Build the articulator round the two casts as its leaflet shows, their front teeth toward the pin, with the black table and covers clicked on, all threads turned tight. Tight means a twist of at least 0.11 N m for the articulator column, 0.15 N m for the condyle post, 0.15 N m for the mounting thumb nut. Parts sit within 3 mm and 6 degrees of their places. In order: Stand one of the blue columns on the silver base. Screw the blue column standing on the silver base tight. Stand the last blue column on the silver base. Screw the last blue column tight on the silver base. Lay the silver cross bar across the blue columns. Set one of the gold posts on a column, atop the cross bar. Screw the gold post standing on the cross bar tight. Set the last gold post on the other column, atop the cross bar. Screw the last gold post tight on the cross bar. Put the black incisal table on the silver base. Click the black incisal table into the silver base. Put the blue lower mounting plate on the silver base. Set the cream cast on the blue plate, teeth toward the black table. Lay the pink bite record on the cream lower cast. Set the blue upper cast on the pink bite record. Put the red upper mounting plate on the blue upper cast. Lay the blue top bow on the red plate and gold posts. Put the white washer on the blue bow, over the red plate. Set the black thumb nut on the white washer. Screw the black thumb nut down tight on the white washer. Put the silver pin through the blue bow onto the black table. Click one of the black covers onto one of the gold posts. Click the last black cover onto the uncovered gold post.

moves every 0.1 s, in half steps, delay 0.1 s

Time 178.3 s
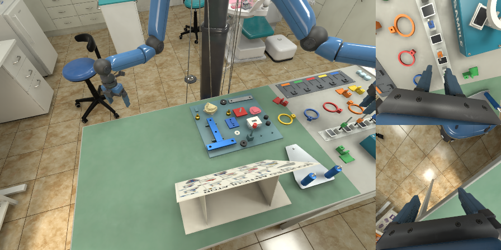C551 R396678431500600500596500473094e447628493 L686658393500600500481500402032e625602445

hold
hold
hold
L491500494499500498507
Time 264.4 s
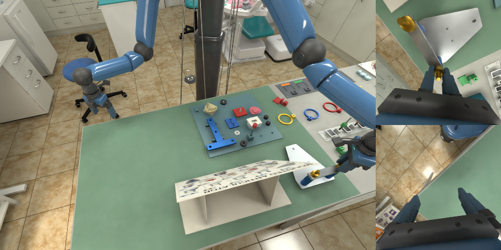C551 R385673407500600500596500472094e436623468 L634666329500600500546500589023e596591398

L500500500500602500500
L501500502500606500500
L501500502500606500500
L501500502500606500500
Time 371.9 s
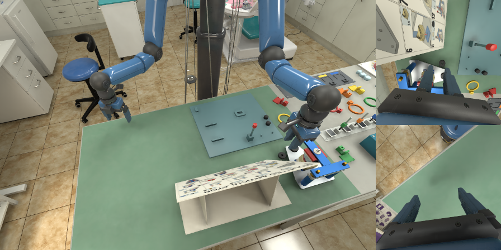C551 R406673398500600500599500486094e448623466 L588652347500600500488500599027e579611424

L510540510502506492500
L522562521500512483500
L533576530500516476500
L531580530499516474500
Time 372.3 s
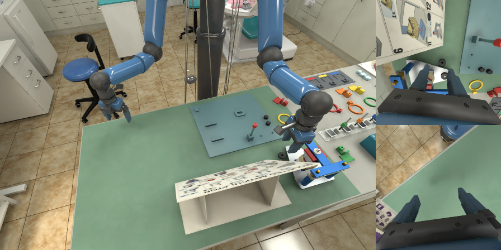C551 R406673398500600500599500486094e448623466 L591663350509600501494500600044e577615430

L524574525500512478500
L516554516498508487500
L506530505
L500514500
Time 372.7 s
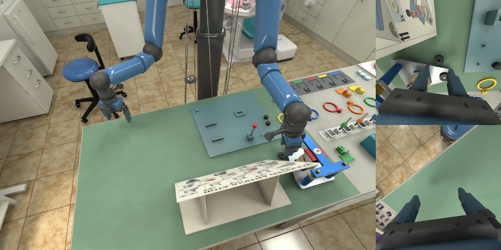C551 R406673399500600500599500486094e448623466 L596677355522597499502500600044e576618435

hold
hold
hold
L499520503
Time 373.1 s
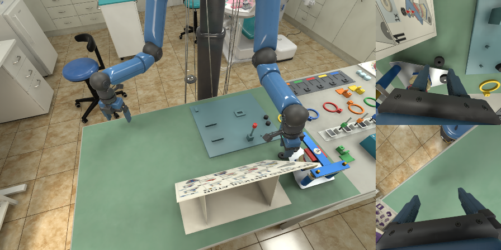C551 R406673398500600500599500486094e448623466 L596678354523597499502501600044e576618435

L499542503502500499500
L500548500
L501544497
L500530500
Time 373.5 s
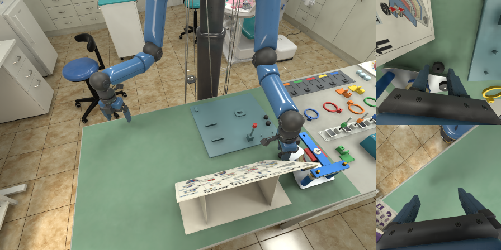C551 R406673398500600500599500486094e448623466 L596688354523597500502500600044e576617433

L500514500
hold
hold
L500498500500500500480
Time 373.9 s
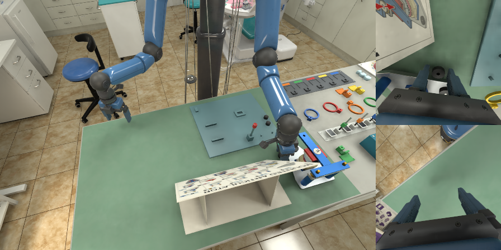C551 R406673398500600500599500486094e448623466 L596690354523597499502500600044e576617433

hold
L500500500
hold
hold
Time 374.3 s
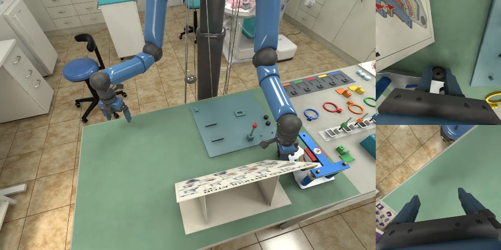C551 R406673398500600500599500486094e448623466 L596690354523597500502500600030e576617433

hold
L501498502500500500492
L500494500
L500488500
L500474500
L500464500
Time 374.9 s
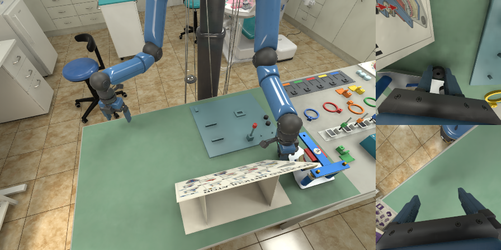C551 R406673398500600500599500486094e448623466 L596688354523597500502500600030e576617433

L498474501
hold
hold
hold
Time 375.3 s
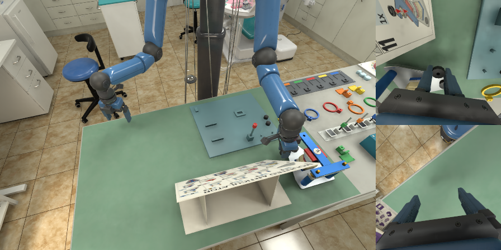C551 R406673399500600500599500486094e448623466 L596683354523597500502500600030e576617434

L502486499
L501470502
L501444502
L504424499
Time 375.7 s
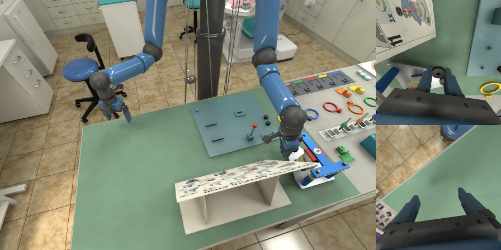C551 R406673398500600500599500486094e448623466 L596677354523597499502500600030e576618435

L519414489500498500500
L538414478
L563418464501496502500
L578430455
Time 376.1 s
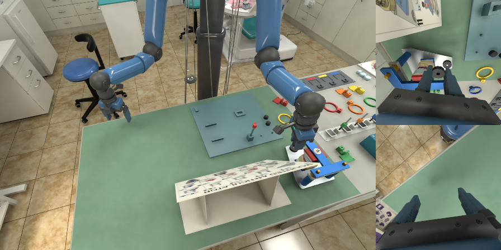C551 R406673399500600500599500486094e448623466 L604658350522597500501500600030e579613428

L572456460500496500500
L553482471
L527498486
L508506497
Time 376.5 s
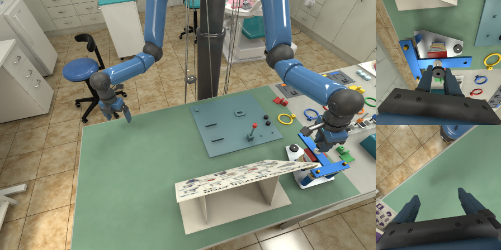C551 R406673398500600500599500486094e448623466 L616652343522598500499500600030e585607420

L500506500
hold
hold
hold
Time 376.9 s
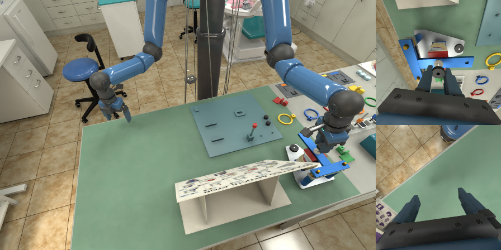C551 R406673399500600500599500486094e448623466 L616653343523597500499500600030e585607420

L500506500
L497510499
L497508499
L500504500
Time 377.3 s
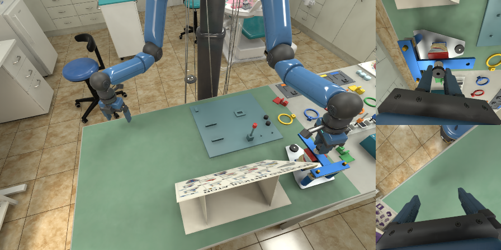C551 R406673398500600500599500486094e448623466 L616655343522597500499500600030e585607420

L501504502
L501506502
L500508500
L500508500
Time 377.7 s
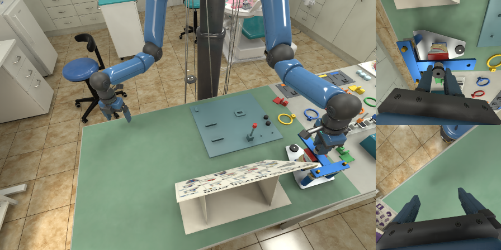C551 R406673398500600500599500486094e448623466 L616656343522597500499500600030e585607421

L500506500
L500506500
hold
hold
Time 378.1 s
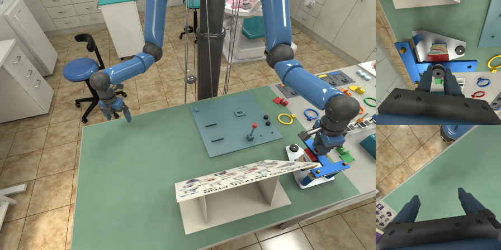C551 R406673399500600500599500486094e448623466 L616657343523597500499500600030e585607421

L500502500500500500510
L500502500500500500508
hold
hold
L500500500500500514500
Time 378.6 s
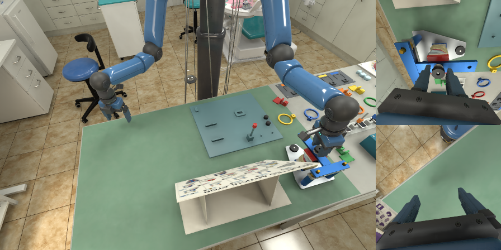C551 R406673398500600500599500486094e448623466 L616658343523597500499500600038e585607421

L498500501499500537500
L501500502497476541500
L501500502496434522500
L500498500499404506500
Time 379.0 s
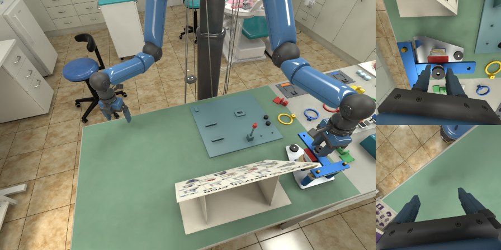C551 R406673398500600500599500486094e448623466 L616658343501600500484500599038e591604419

L497498499500396500500
L497498499500396500500
L498500501500396500500
L501500502500396500500
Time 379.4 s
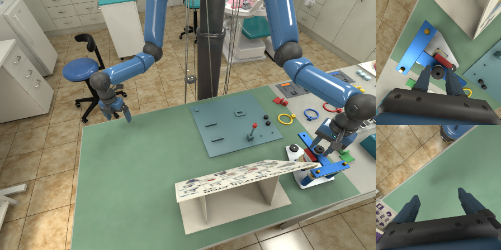C551 R406673398500600500599500486094e448623466 L615658343500600500418500558038e591604419

L503500501500396500500
L503500501500420500490
L500498500500464500500
L498498501500492500500
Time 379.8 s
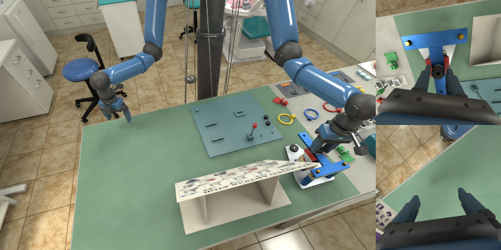C551 R406673398500600500599500486094e448623466 L616658343500600500400500496038e591604419

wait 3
L500500500500500500497
hold
hold
L500502500500550500500
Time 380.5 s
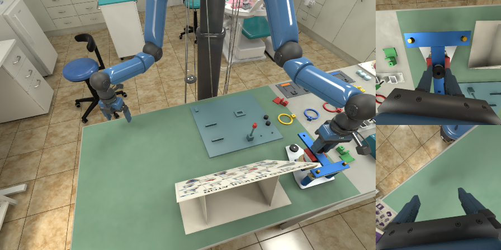C551 R406673398500600500599500486094e448623466 L616658343500600500400500495030e591604419

L500506500500598500500
L500506500500614500500
L500506500500616500500
L500506500500616500500
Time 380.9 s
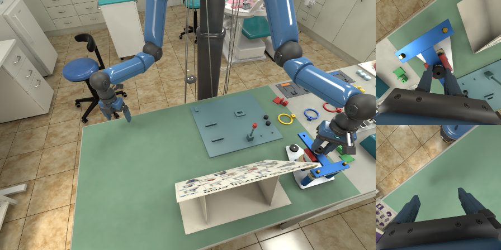C551 R406673399500600500599500486094e448623466 L616658343500600500420500560030e591604419

L500506500500616500500
L498506501500616500500
L498506501500616500500
L498506501500616500500
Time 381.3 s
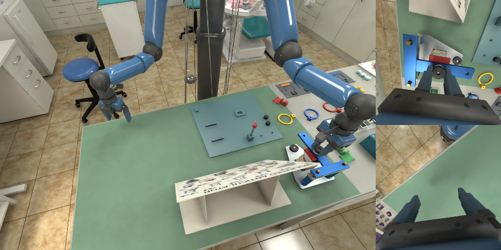C551 R406673399500600500599500486094e448623466 L616658343500600499496501600030e591604419

L500506500502616499500
L500506500502616499500
L498506501501616502500
L499506503501614502500
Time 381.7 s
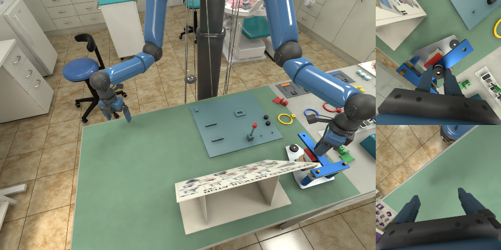C551 R406673399500600500599500486094e448623466 L616658343500600500575500566030e591604419

L499506503500614500500
L498506501500616500500
L498506501502616499500
L501504502502616499500
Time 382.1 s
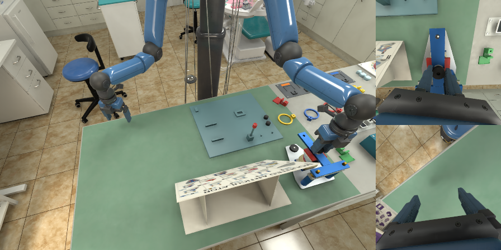C551 R406673399500600500599500486094e448623466 L616658343500600499599500484030e591604419

L501504502500616500500
L500504500500616500500
L500504500500616500500
L501504502500616500500
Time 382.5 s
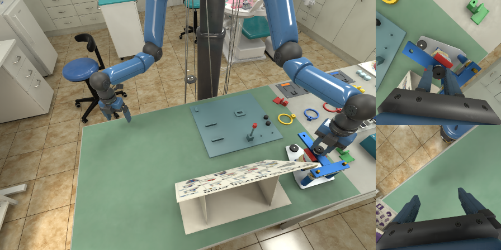C551 R406673399500600500599500486094e448623466 L616658343500600500550500413029e591604419

L501504502500616500500
L500504500502616499500
L500504500502616499500
L501502502500614500500
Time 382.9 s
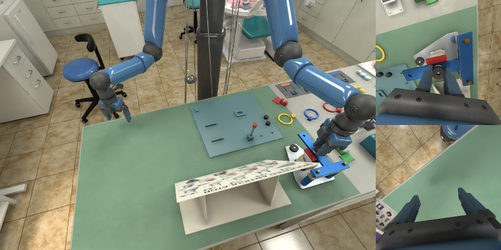C551 R406673399500600500599500486094e448623466 L616658343500600500464500407029e591604419

L501498502500606500508
L500498500500566500500
L500498500500524500500
hold
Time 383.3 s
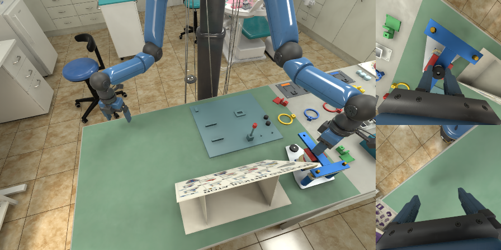C551 R406673398500600500599500486094e448623466 L616658343500600500416500445037e591604419

L498498501500492500500
L498500501500450500500
L500500500500406500500
L500500500500388500500
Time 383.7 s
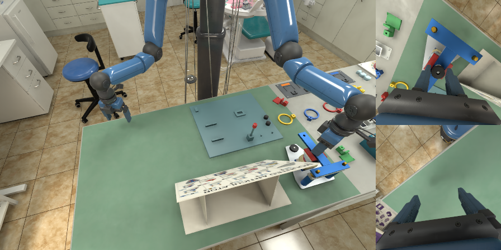C551 R406673398500600500599500486094e448623466 L616658343500600500433500426037e591604419

L500498500500386500500
L501498502500384500500
L501500502500384500500
L500500500500386500500
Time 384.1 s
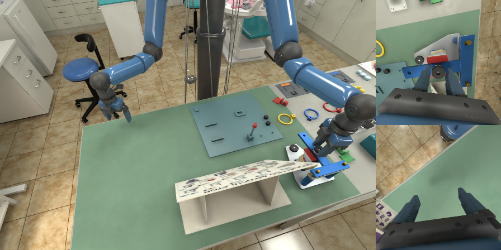C551 R406673398500600500599500486094e448623466 L616658343500600500515500401037e591604419

L500500500500386500500
L500498500500386500500
L500498500500386500500
L500500500500384500500
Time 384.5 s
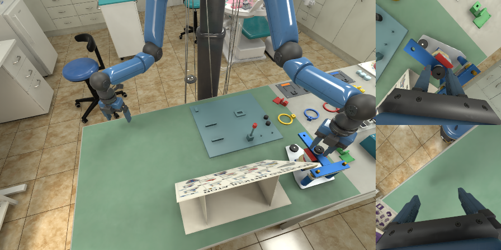C551 R406673398500600500599500486094e448623466 L616658343500600500586500449037e591604419

L500500500500384500500
L500498500500384500500
L500498500500386500500
L499500503500386500500
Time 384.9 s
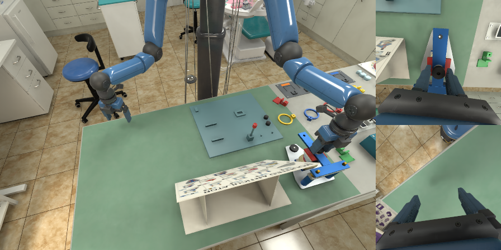C551 R406673398500600500599500486094e448623466 L616658343500600500594500535037e591604419

L499500503500386500500
L500500500500386500500
L500498500500384500500
L500498500498384501500
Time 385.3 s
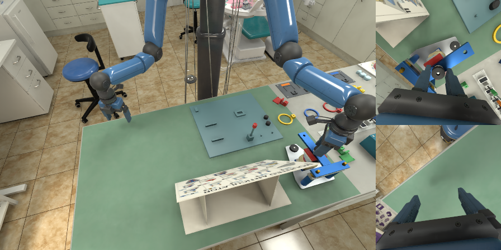C551 R406673398500600500599500486094e448623466 L616658343500600500533500594037e591604419

L500500500498386501500
L500500500500386500500
L500498500500384500500
L500498500500386500500
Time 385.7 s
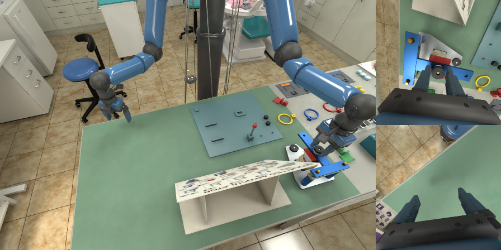C551 R406673398500600500599500486094e448623466 L616658343500600500457500590037e591604419

L501500502500386500500
L501500502500384500500
L500500500500392500490
L500498500500434500500
